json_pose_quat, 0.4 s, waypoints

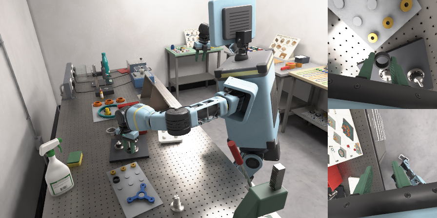R 367 -250 365, 18 -1 -98, -69 -72 -12, 41. L 469 511 89, 1 0 -100, 100 -2 1, 33. Base. Camera -186 1297 833, 43 -78 -46, -89 -46 -5
{"right": {"position": [0.367, -0.250, 0.365], "rotation": [0.028, -0.922, 0.376, -0.089], "gripper": 0.041}, "left": {"position": [0.469, 0.511, 0.089], "rotation": [0.002, 0.715, 0.699, 0.005], "gripper": 0.033}, "base": [0.000, 0.000, 0.000]}

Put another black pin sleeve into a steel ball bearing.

{"right": {"rotation": [0.029, -0.922, 0.376, -0.089]}, "left": {"position": [0.498, 0.443, 0.097], "rotation": [0.002, 0.715, 0.699, 0.003], "gripper": 0.023}}
